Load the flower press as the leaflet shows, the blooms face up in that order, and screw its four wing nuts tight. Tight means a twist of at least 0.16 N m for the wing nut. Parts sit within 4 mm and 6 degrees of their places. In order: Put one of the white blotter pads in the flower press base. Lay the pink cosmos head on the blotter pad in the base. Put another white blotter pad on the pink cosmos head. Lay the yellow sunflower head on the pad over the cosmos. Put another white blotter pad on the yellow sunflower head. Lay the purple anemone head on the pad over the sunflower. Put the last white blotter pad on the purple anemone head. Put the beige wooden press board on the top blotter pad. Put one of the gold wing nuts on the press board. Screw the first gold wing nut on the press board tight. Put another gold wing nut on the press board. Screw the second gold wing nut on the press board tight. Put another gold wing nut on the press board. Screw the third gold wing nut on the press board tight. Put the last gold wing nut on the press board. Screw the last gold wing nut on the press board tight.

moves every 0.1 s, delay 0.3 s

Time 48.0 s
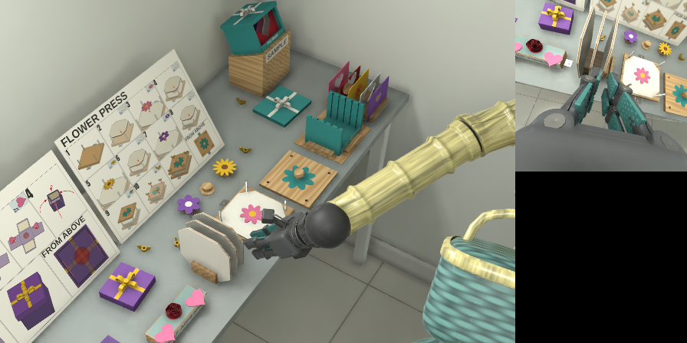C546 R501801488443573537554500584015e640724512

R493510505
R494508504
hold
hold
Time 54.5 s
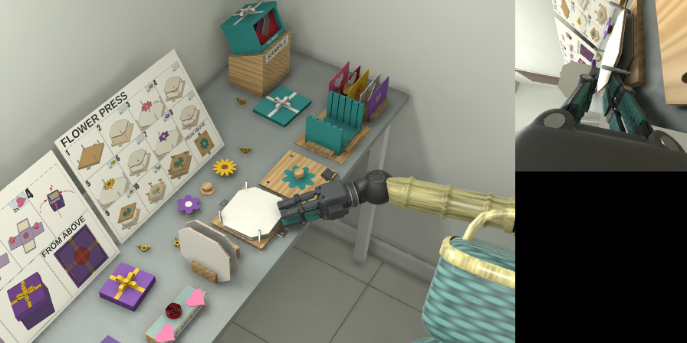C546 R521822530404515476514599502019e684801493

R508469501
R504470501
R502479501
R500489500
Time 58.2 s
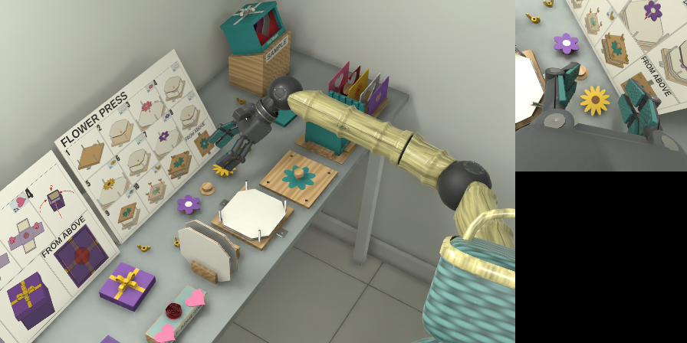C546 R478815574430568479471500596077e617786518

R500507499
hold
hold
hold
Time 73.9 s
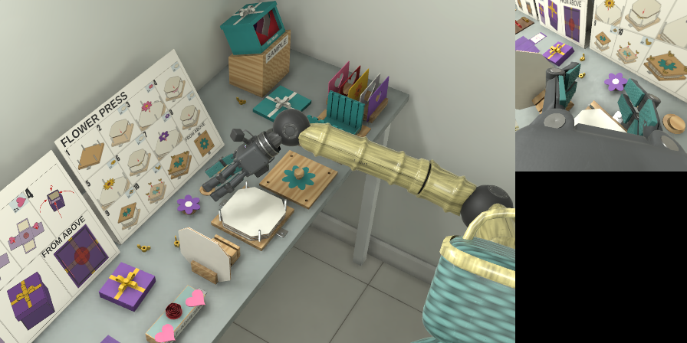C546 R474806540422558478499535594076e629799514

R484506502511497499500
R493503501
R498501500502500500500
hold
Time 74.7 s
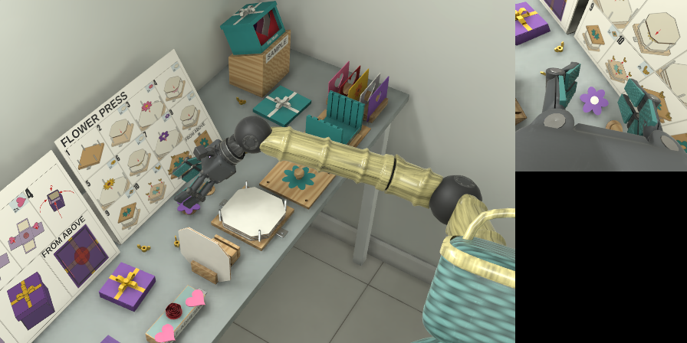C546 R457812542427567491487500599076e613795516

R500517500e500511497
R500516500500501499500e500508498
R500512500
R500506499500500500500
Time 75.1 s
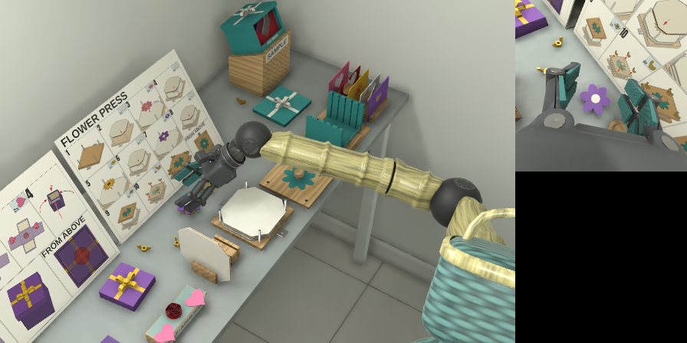C546 R458817542427567491487500599076e614797515

hold
hold
hold
R500500500500500500479
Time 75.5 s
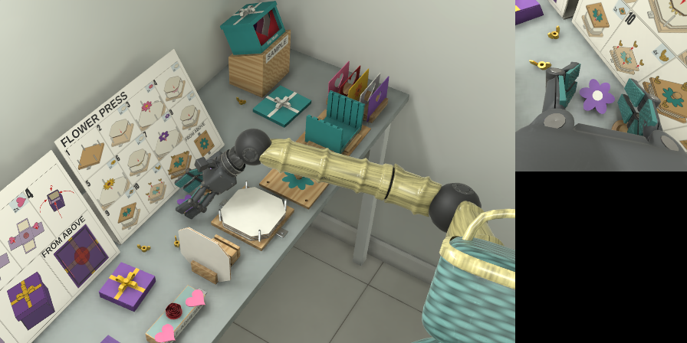C546 R458823542427568491488500599076e614800514

hold
hold
hold
R499493500
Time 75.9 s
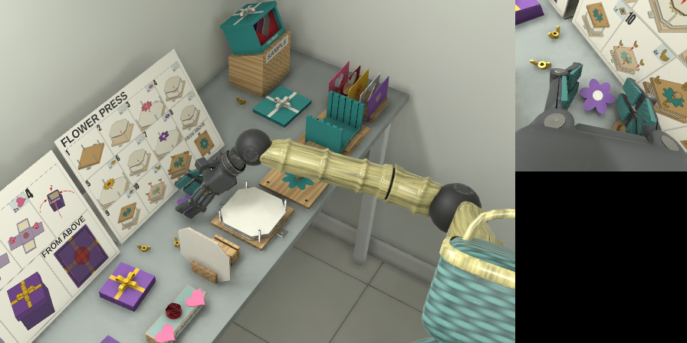C546 R458823542427568491488500599059e614800514

R499481500500500500494
R505471498500503500500
R516468496500508500500
R526475495500512500500e530488502
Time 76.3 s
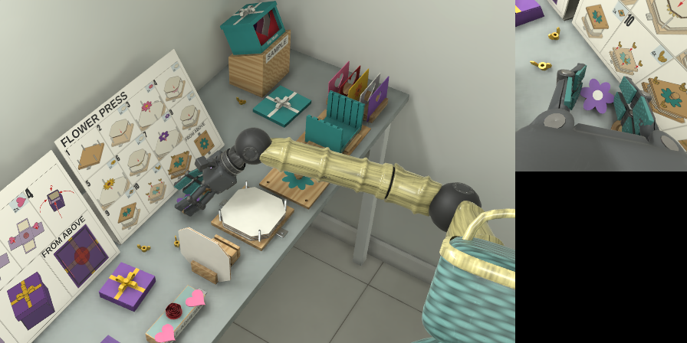C546 R457821542427568491488500599059e614799514

R532486495500515500500e536494499
R533496494499517500500
R534499494500517500500
R535500493500517500500
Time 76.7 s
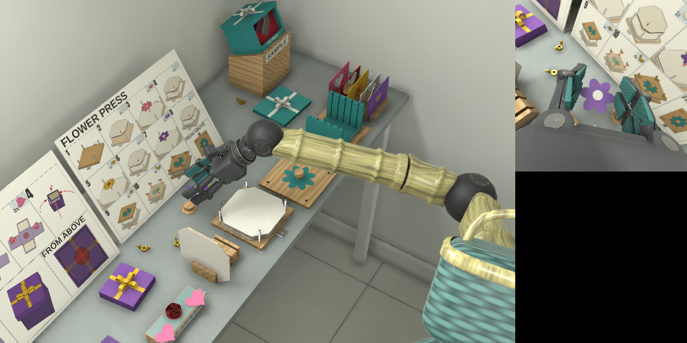C546 R466809541426568502502500600059e621793516

R535500493500517500500e531501494
R534501493500517500500e528504493
R534501494500518499500e525501494
R531504494500516499500e521502494
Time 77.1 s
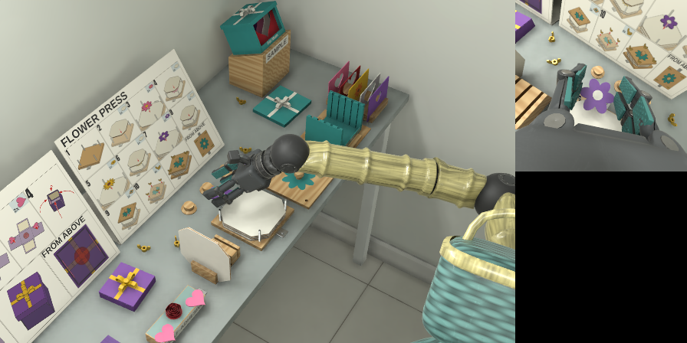C546 R481809538429567520528500596059e637791515

R525509495500513499500e517505494
R517514497500509500500e511506495
R507516499e505508496
R501512500
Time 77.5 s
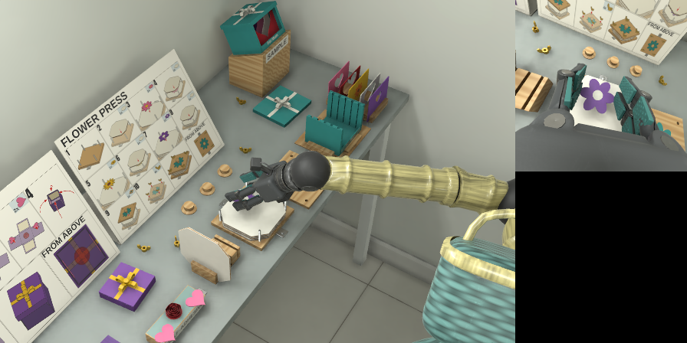C546 R496810535437567538552500586059e651793511

R499506500
hold
hold
R501502500
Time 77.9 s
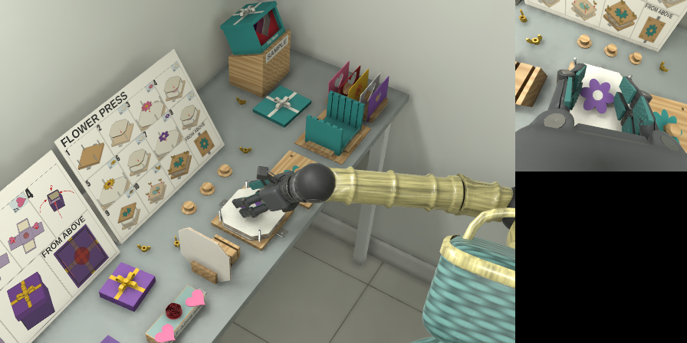C546 R498815535438567541555500584059e652795510

R501505500499500499500
R501506499
R500505499
hold
R500501500
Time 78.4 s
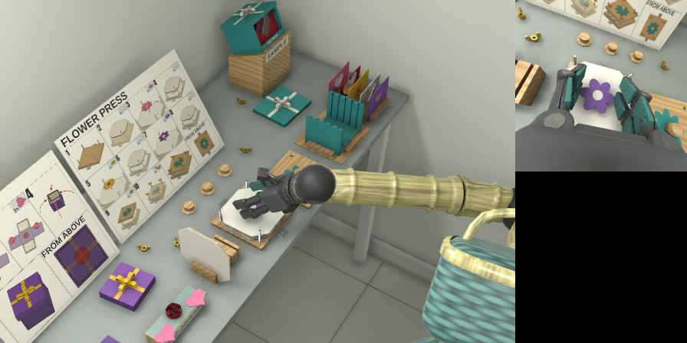C546 R498817535438568540555500584059e652796510

R500500500
hold
R500499499501500500511
hold
R500500500
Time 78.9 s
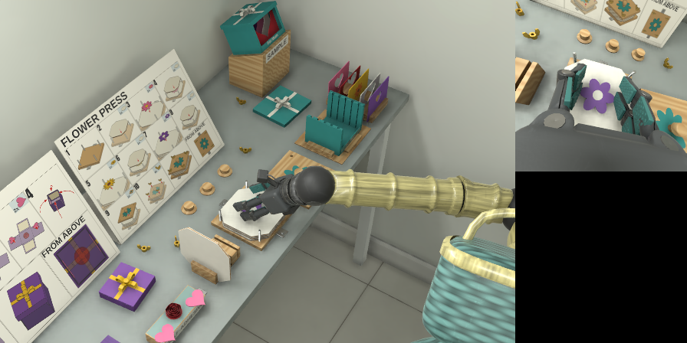C546 R498818535439568540555500584059e652796510

hold
R500498500
R499487499
R499477499499500500500
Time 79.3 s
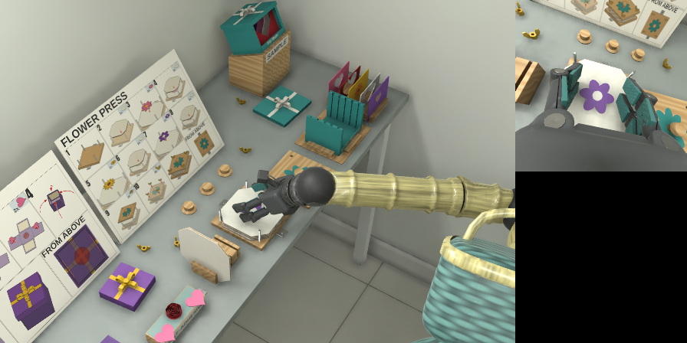C546 R498818535438568541555500584070e653796510

R499475499e497490504
R500481500e499495502
R500490500
hold
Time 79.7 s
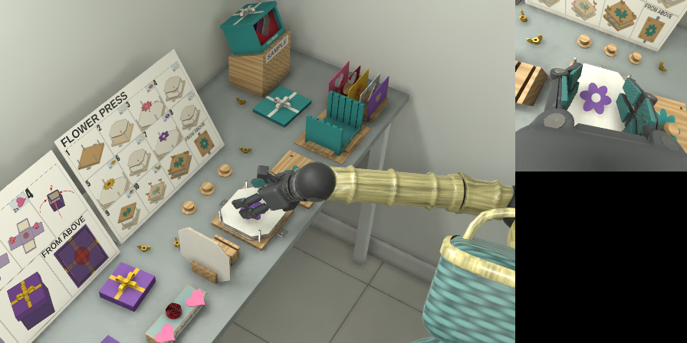C546 R498812535438568540555500584070e652793511

R499500499
hold
R500499498500500500460
R500498489500500500460
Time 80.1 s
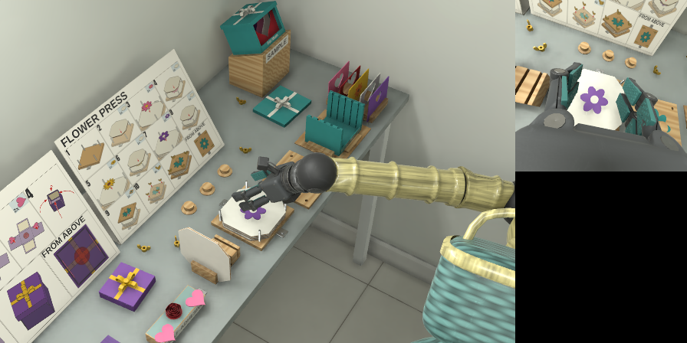C546 R498808535438568540555500584070e652792511

R501496477500500499460
R501493463500500498467
R501491455499500498500e493500502
R500491452
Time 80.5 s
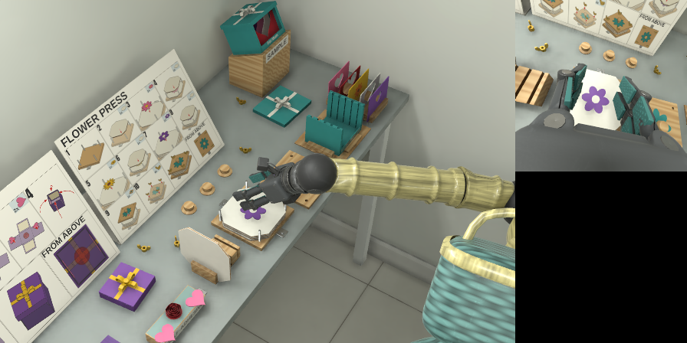C546 R498808533438568540555501584047e652792511

R500491451499499499500
R500491451499499498500
R500491451498500498500e481499505
R498492451498500498500e477501506
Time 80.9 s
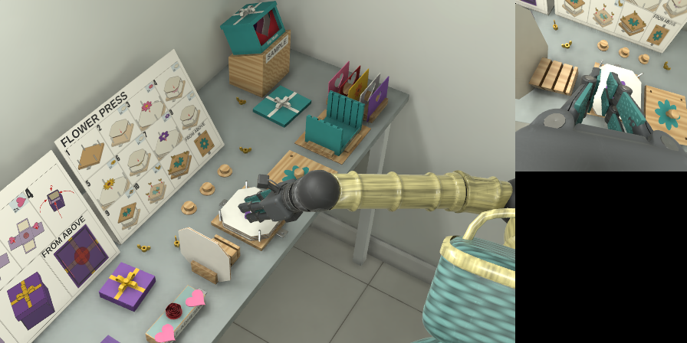C546 R499804515440569539555500584014e649791512

R495493452e470501506
R492495457499500498500e466502506
R489498464
R489499474
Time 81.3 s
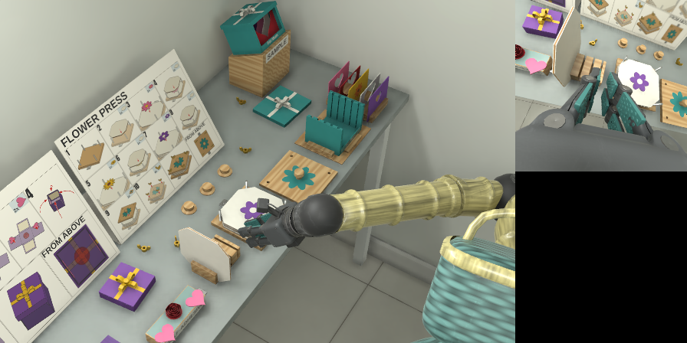C546 R499801492441571538554500584014e639791514

R492500483
R496500491
R499500497500499499500
hold
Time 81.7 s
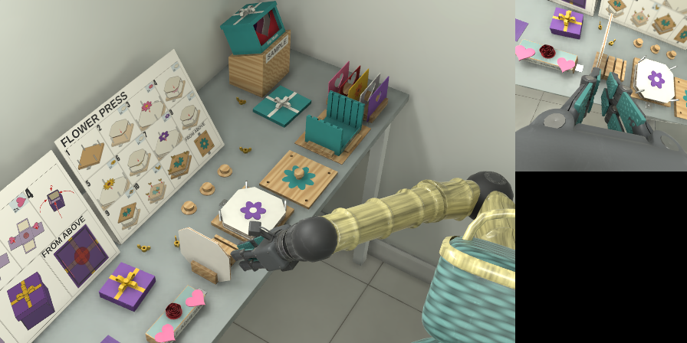C546 R496800479442573538554500584014e629791516

hold
R495506504499501500500
R491512507
R489514508
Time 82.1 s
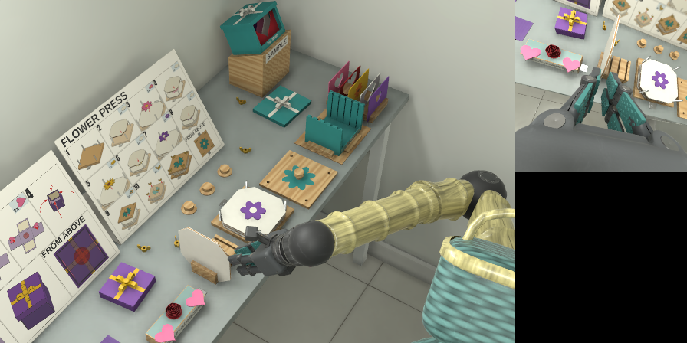C546 R495800477443573537554500584014e626791516

R490512506
R492510505
R494508504
R496505502
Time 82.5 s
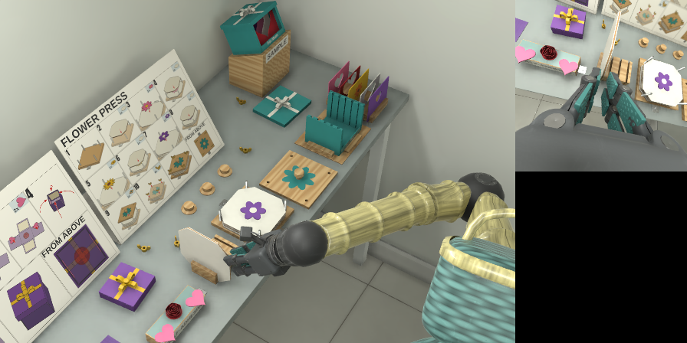C546 R492804479443573537555500584014e625793516

hold
hold
hold
hold
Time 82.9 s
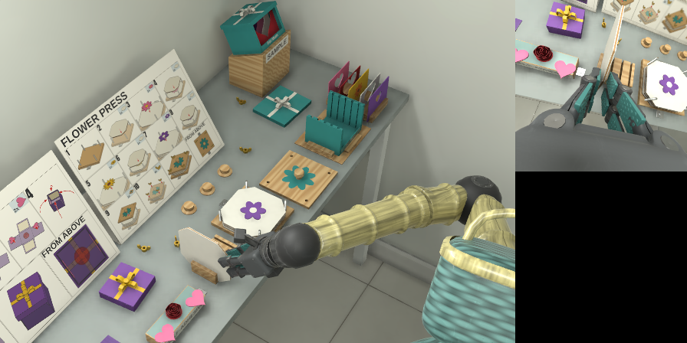C546 R489807481443573537555500584014e624795515

R500499500500500500486
hold
hold
hold
R500498500
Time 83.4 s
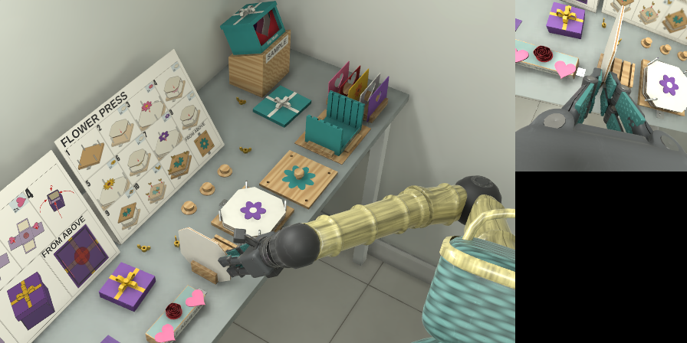C546 R489807481443573537555500584004e624795515

R500488500e497497501
R501475500e496491503
R504466505496500503500
R508466513490501506500
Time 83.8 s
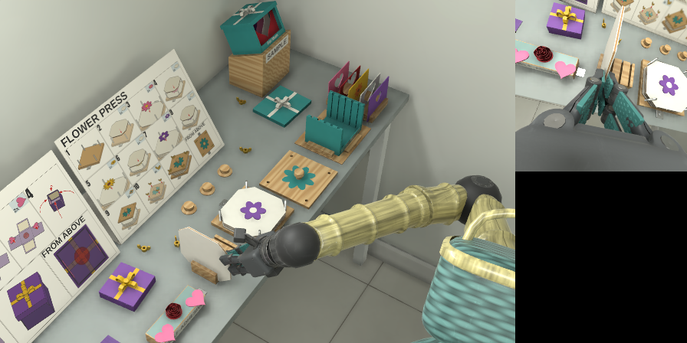C546 R489806481443573537554501584003e624794515

R513482521484501509500
R516501527480501512500e554521486
R518512530478501514500
R519514531478501515500
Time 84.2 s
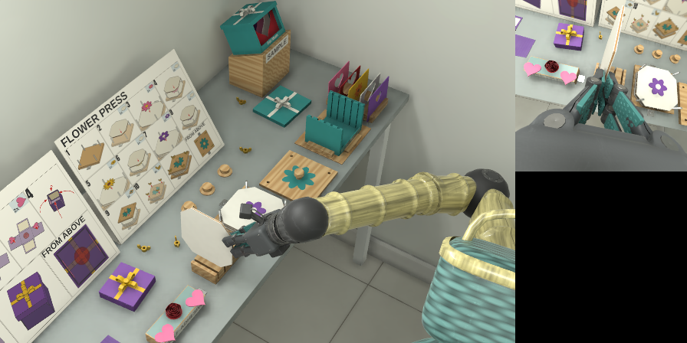C546 R492793485439573530555512583003e628790516

R519514529477501514500
R519514529477501514500e553501480
R519514530478502514500e549494481
R520513531478502514500e542493482
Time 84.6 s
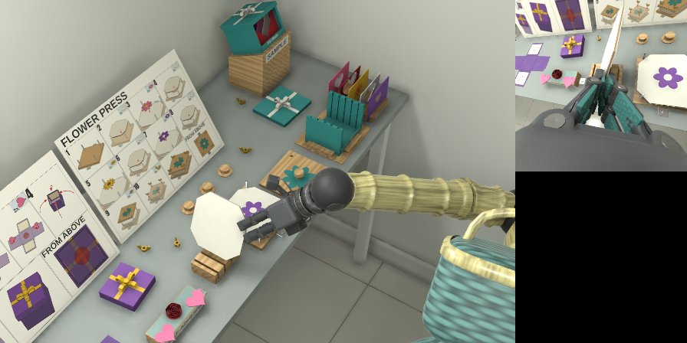C546 R500798499424565505549552570003e657800507

R519513531477502514500e534502482
R519513531477502514500e526507483
R519514530478501514500e522512483
R519513530478501513500e515515485
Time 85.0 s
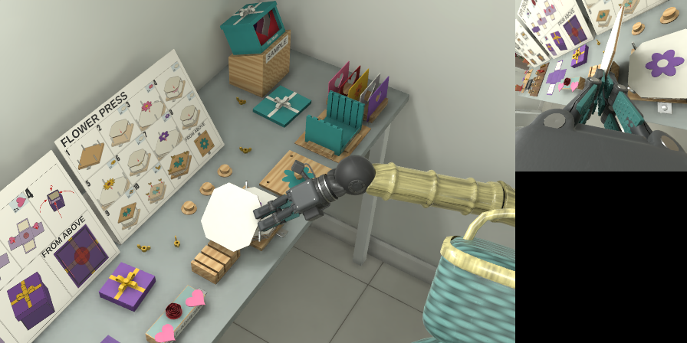C546 R507803510414550489539577550003e671797502

R517513527480502512500e510518487
R514511523483502511500e505521488
R509508516487501508500
R505505510492500505500
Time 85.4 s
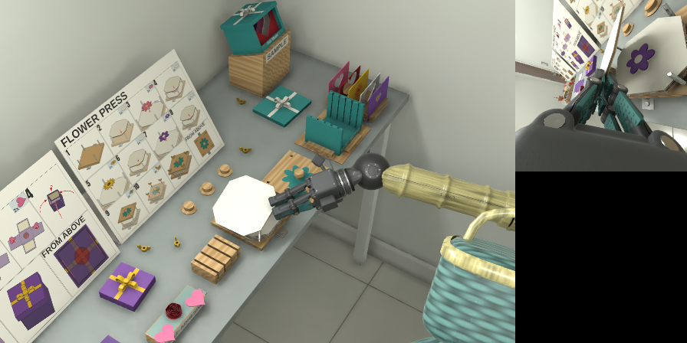C546 R515808523406527478523595520003e681802495

R502503504496500502500
R501501501
hold
hold
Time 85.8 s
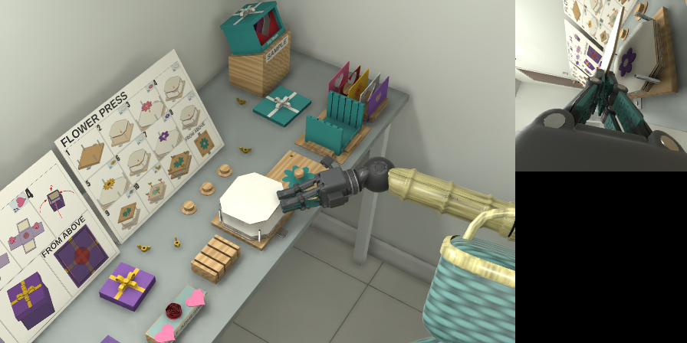C546 R519811530404514476513599503003e682809491

hold
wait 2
R499504499500500501500
R499510499500500502500
R498514499
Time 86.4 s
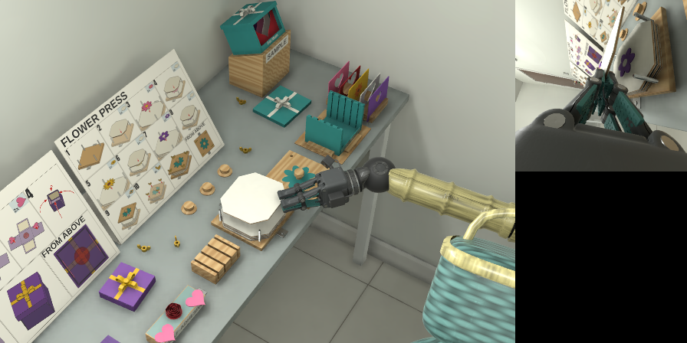C546 R520811530404513476513599503003e682810490

R499514499
R499514499
R499512500
R499507500
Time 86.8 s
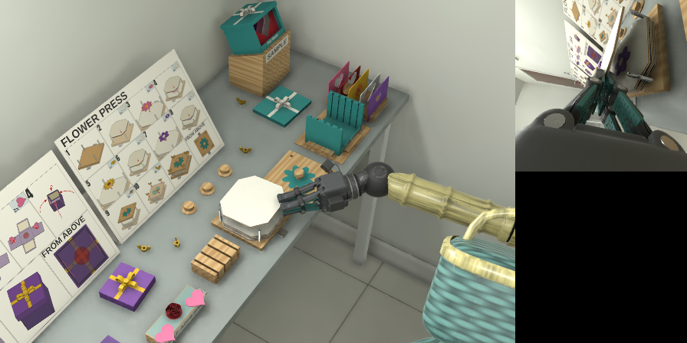C546 R519815530404512476511599503003e681813489

hold
R500500499
hold
R500500500500500500510
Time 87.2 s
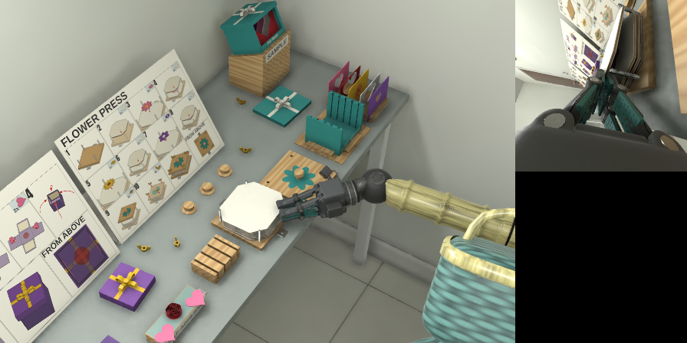C546 R519820530404512476511599503003e681815489

R500500500500500500505
hold
hold
R501499500
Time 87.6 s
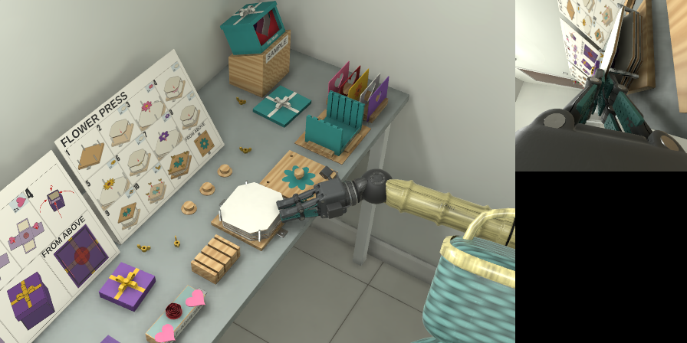C546 R519820530404512476511599503012e681815489

R506499501
R512499502
R517499503
R517496503
R513485502
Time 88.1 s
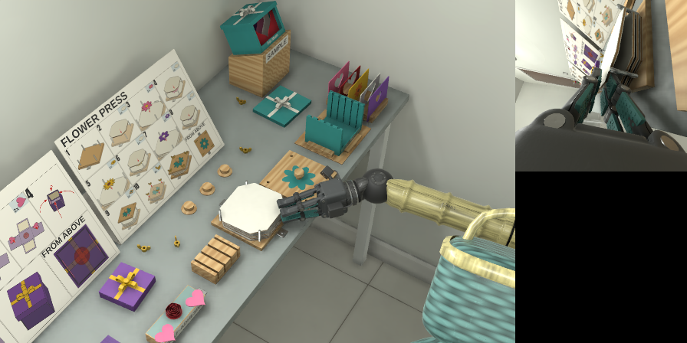C546 R520820530404512476511599503011e682815488

R509474502
R505474501
R503482500
R501491500
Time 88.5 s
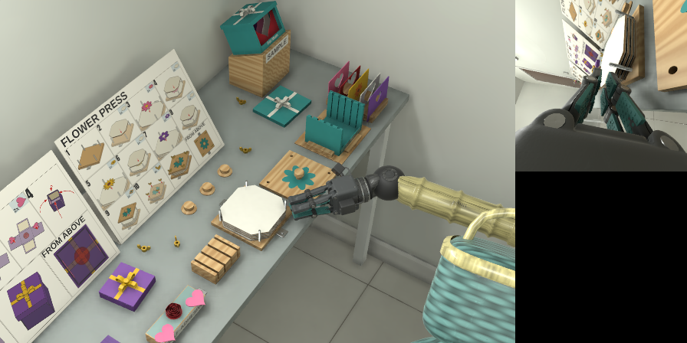C546 R527816532404512476511599503011e688810487

hold
hold
hold
R499500505506499498539
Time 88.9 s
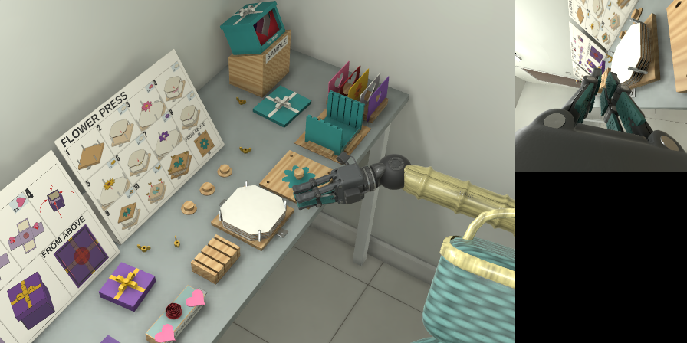C546 R529809532404512476512599503011e689807487

R499500511513498496500
R499499516518497493500
R499499519522497491500e494477514
R500499521524497491500e493474515
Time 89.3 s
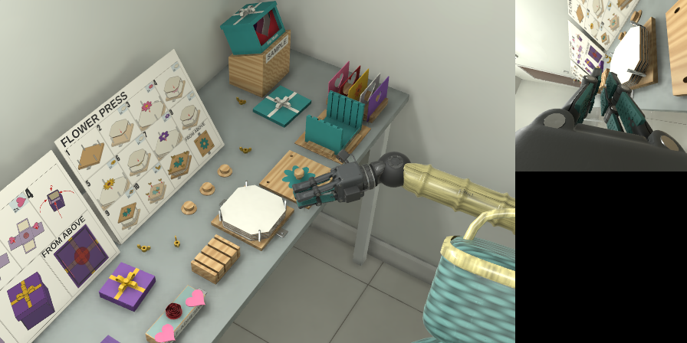C546 R529809535404517476514598512027e687806489

R500499522525497490500e492479513
R500500521524496490500
R499499522524496490500
R499499522525497490500
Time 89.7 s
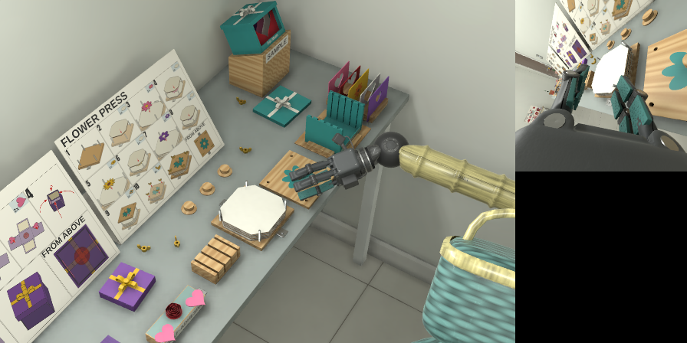C546 R528809542408534479523588541050e685799493

R500499521525497490500
R500499521524497491500
R500499522524497491500
R500499522525497490500e493492506
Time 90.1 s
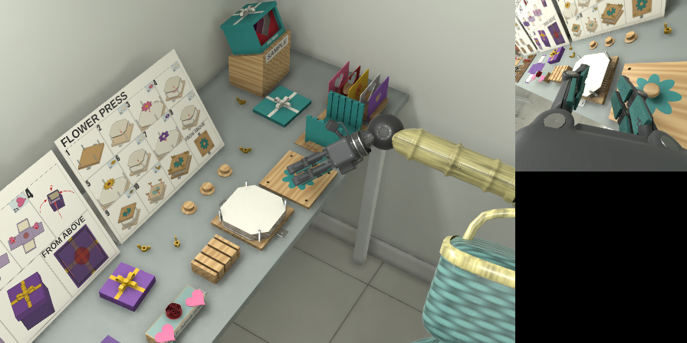C546 R528809552415552490531563571050e681793498

R499499521524497490500e492494506
R499499519522497492500e493495505
R499499517519498493500e495495504
R500500512514499494500e496496503
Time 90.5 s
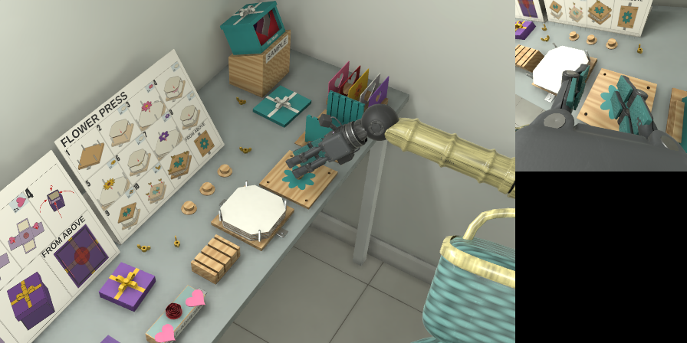C546 R528809562423563507533529590050e678789501

R499499508509499496500
R499499503505499498500
hold
hold
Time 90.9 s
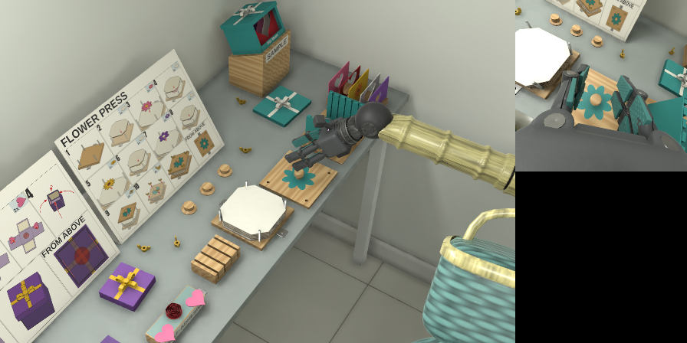C546 R528809569429567522531502595050e675786503

R500510499
R500519499
R500524499
R500523499
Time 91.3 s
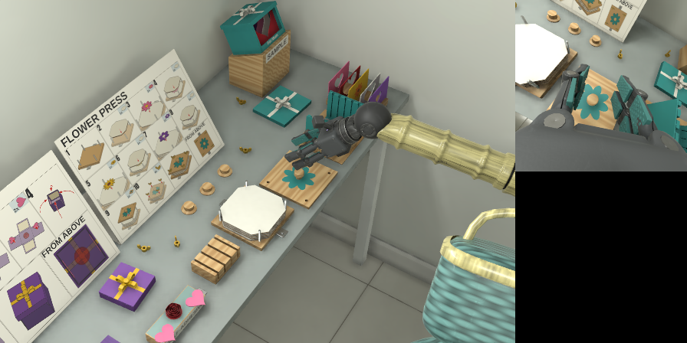C546 R528809569429567523530500595050e675786503

R500521498
R500516498e501510497
R500509499e500508498
Re500501500
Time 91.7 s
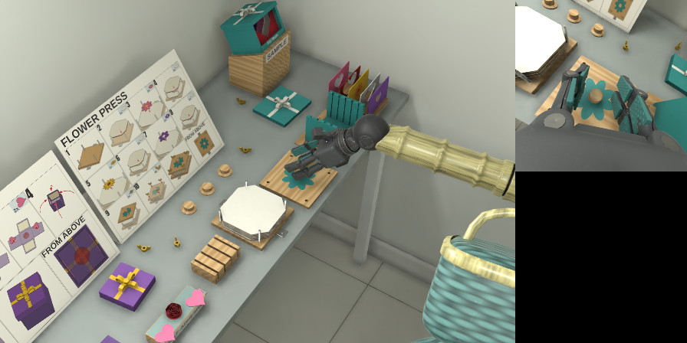C546 R528819569429567522530500595050e676789502

hold
hold
R499498499500501500460
R498495499500501500460
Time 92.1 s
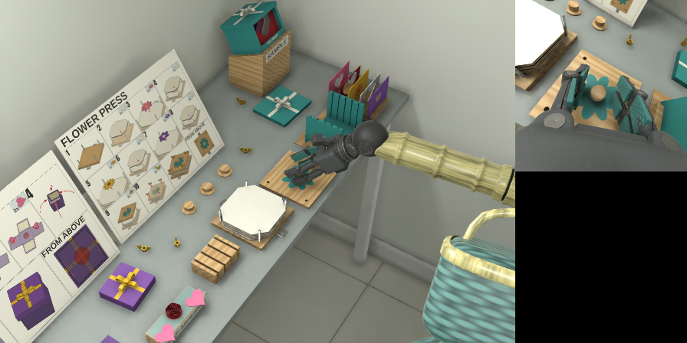C546 R528823568429567523530500595050e676791501

R499484499500500500460
R499472499500500500468
R497458497
R493454491e495488505
